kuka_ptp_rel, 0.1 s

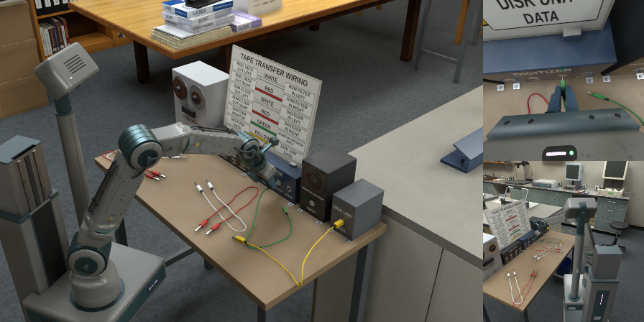R joints -28 23 29 93 -9 36 -6, 434 490 60, 22 45 -86, 90 -43 0, 8. Torso joints 293. Base. Camera 976 -922 1086, -36 77 -53, 91 41 -1

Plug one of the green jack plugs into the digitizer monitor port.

PTP_REL {A1 -0.15, A2 0.24, A3 -0.07, A4 -0.36, A5 -0.12, A6 0.11, A7 0.08}
GRIP(0.0)
